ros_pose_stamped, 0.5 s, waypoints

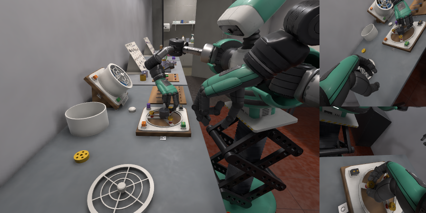R 405 -16 905, 0 1 -100, -55 84 1, 19, tips 14 29 124, 24 62 125, 7 65 126, -10 43 56, -22 42 51. L 365 357 1048, 0 -1 -100, -82 58 0, 24, tips 15 -27 124, 24 -67 125, 6 -66 125, -10 -41 66, -21 -39 60. Camera 523 656 1237, -9 -90 -43, -99 11 -1
right_pose: {position: {x: 0.4046, y: -0.0160, z: 0.9046}, orientation: {x: 0.286, y: -0.958, z: -0.005, w: 0.000}}
right_gripper: {position: 0.0191}
right_thumb: {thumb_x: 0.0142, thumb_y: 0.0293, thumb_z: 0.1243}
right_index: {index_x: 0.0244, index_y: 0.0617, index_z: 0.1252}
right_middle: {middle_x: 0.0068, middle_y: 0.0651, middle_z: 0.1255}
right_ring: {ring_x: -0.0097, ring_y: 0.0426, ring_z: 0.0560}
right_little: {little_x: -0.0220, little_y: 0.0415, little_z: 0.0509}
left_pose: {position: {x: 0.3655, y: 0.3570, z: 1.0483}, orientation: {x: 0.459, y: -0.889, z: 0.003, w: 0.004}}
left_gripper: {position: 0.0241}
left_thumb: {thumb_x: 0.0148, thumb_y: -0.0274, thumb_z: 0.1243}
left_index: {index_x: 0.0242, index_y: -0.0667, index_z: 0.1254}
left_middle: {middle_x: 0.0062, middle_y: -0.0663, middle_z: 0.1253}
left_ring: {ring_x: -0.0099, ring_y: -0.0407, ring_z: 0.0655}
left_little: {little_x: -0.0213, little_y: -0.0391, little_z: 0.0600}

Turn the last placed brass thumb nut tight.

right_pose: {position: {x: 0.4049, y: -0.0163, z: 0.9047}, orientation: {x: 0.286, y: -0.958, z: -0.005, w: 0.000}}
right_gripper: {position: 0.0263}
right_thumb: {thumb_x: 0.0150, thumb_y: 0.0257, thumb_z: 0.1243}
right_index: {index_x: 0.0236, index_y: 0.0670, index_z: 0.1251}
right_middle: {middle_x: 0.0070, middle_y: 0.0680, middle_z: 0.1254}
right_ring: {ring_x: -0.0096, ring_y: 0.0401, ring_z: 0.0648}
right_little: {little_x: -0.0209, little_y: 0.0395, little_z: 0.0587}
left_pose: {position: {x: 0.3656, y: 0.3569, z: 1.0482}, orientation: {x: 0.459, y: -0.889, z: 0.003, w: 0.004}}
left_gripper: {position: 0.0243}
left_thumb: {thumb_x: 0.0149, thumb_y: -0.0268, thumb_z: 0.1243}
left_middle: {middle_x: 0.0061, middle_y: -0.0667, middle_z: 0.1253}
left_little: {little_x: -0.0213, little_y: -0.0394, little_z: 0.0597}
